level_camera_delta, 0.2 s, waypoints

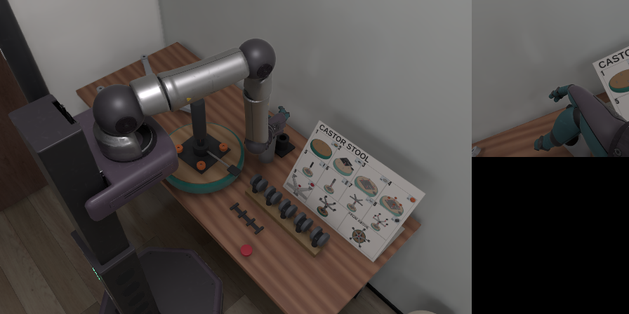R 125 1053 1075, -27 45 85, 95 0 30, 89, tips 15 -5 124, 24 99 125, 6 99 125, -10 40 66, -21 39 60. Base. Camera 1307, 1 77 64, 100 -1 0

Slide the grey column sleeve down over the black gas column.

R510557499504500501500t500500500i500500500m500500500r500500500l500501500 B500500501
